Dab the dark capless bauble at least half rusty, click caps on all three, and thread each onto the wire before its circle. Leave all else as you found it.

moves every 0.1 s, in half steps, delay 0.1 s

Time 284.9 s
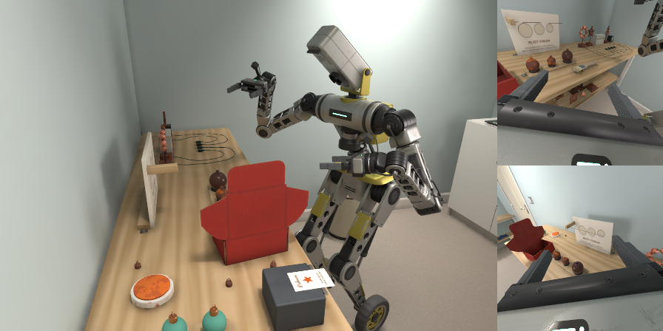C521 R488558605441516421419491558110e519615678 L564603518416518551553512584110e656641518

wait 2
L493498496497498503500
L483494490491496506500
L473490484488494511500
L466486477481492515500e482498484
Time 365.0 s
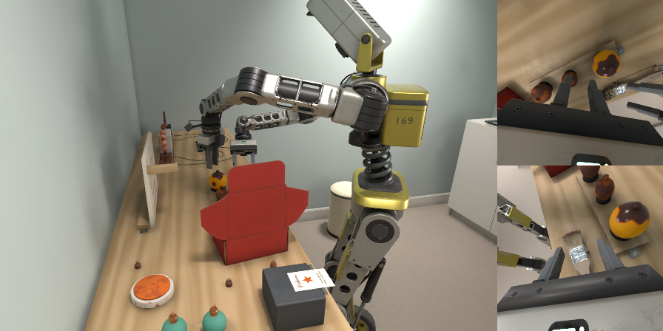C521 R492629566499568426400500501061e563584621 L464613534498600505542497591030e501532475

R493486461494536501500 L487490402501462496500e499498410
R491486463494536501500 L485490403501462496500e503506411
R491488461492534502500 L484492401501462494500e511498419
R491488463492534502500 L485490403501462494500e514504423
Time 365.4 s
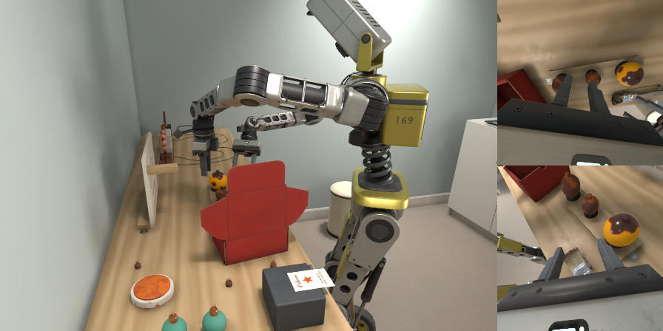C521 R490625557479564426404500527061e569586624 L461610513500600506514495599030e501530456

R492486465495534503503e513498509 L487490402501464496500e518510422
R492486465495534503500 L486492400501464496500
R494486465493536504500 L484490401501462494500
R494488465493536504500 L485490403501462494500e524512439
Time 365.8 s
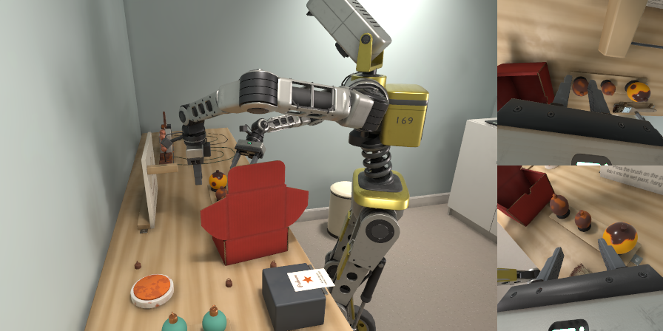C521 R488623549459560431414499551064e572586626 L458608491502600507485493599030e505531439

R494486465495534503500 L485490403501462494500e525516443
R492486465495532503500 L486492400499462494500
R491488471495530505500 L485490403499462494500
R493490481497524505500 L485488403499462494500
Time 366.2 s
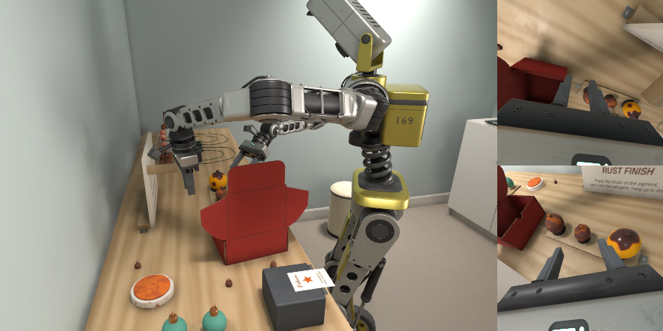C521 R487620541441556441429500571064e573591622 L455606470504600508457494590030e510533427

R495494489499516502500 L485490403499464494500
R497496495498508500500 L487492404499464494500
L490494406501462494500
R500500500 L497500412501462496500
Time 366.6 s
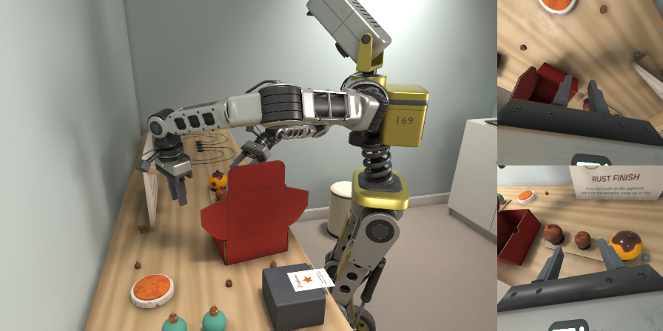C521 R486618538433553448439500579064e574598617 L451604449506599509433497574030e515535420

L507508418501462496500
L517518426501462496500
L527526434503462497500
L537534442506464499500
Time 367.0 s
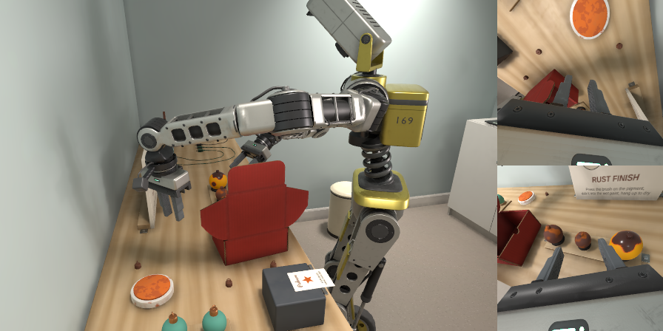C521 R486618538433553448439500579064e574598617 L453605430507599513414499552030e519537414

L543538447506464499500
L546540450506462499500
L547542454508462498500
L548542462505462497500
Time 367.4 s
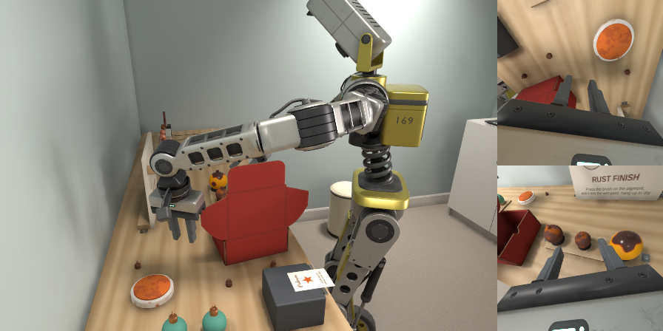C521 R486618538433553448439500579064e574598617 L463615417503598520402498522030e533543402

L547542472501462496500
L546542485497464497500
L547542497495464497500
L546542512493462498500
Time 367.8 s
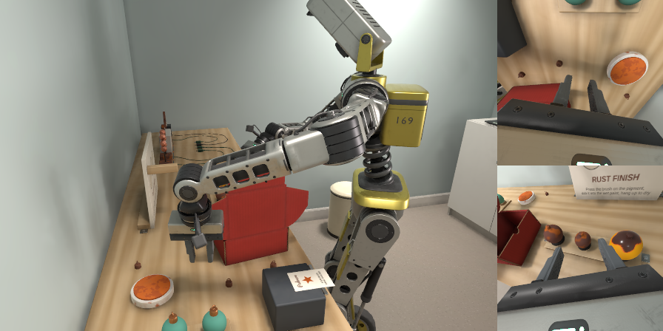C521 R486618538433553448439500579064e574598617 L472623412500598521400500497030e540546397

L542540521491464496500
L541538523491466496500
L539536524491466498500
L531528517492474500500
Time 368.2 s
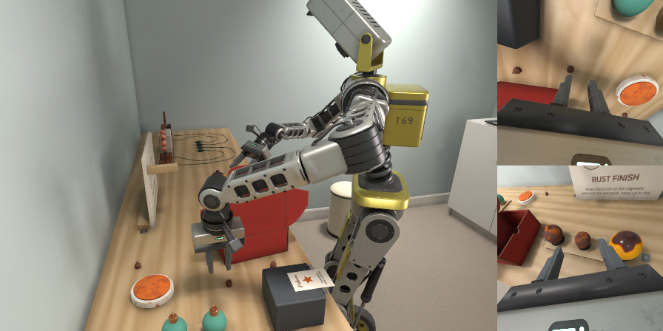C521 R486618538433553448439500579064e574598617 L481632416497599514404502470030e548548394

L519516512496484501500
L510508506498490500500
hold
hold
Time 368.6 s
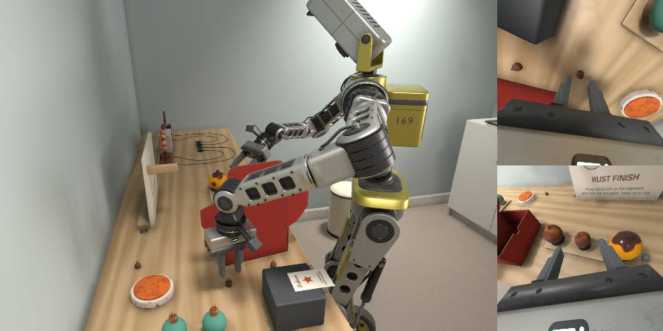C521 R486618538433553448439500579064e574598617 L486636418495599509410500456030e551549393

hold
L497514503
L495528505
L495536505
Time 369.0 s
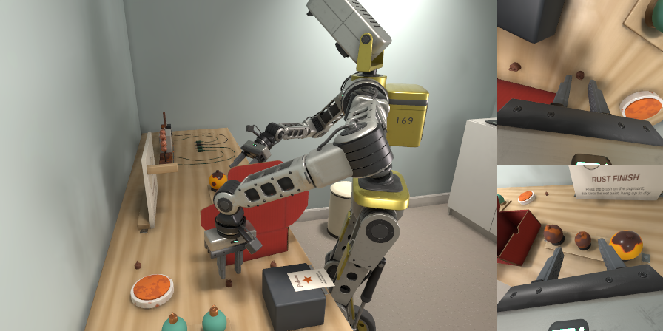C521 R486618538433553448439500579064e574598617 L486638419495599509410500457030e550549394

L497538505
L499534502
L499524502e487506507
L500514500e495506505
